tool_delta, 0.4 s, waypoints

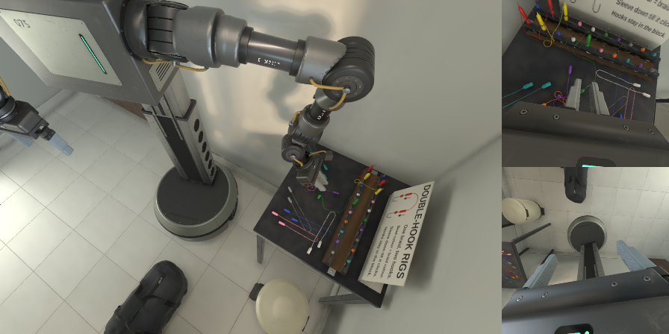R -532 501 354, 0 100 0, -97 0 25, 110. L 238 805 379, 59 76 -28, -41 -1 -91, 18. Base. Camera 1689, -2 87 49, 100 3 0

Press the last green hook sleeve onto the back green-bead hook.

R500500500 L453508500505475494500 B500500500
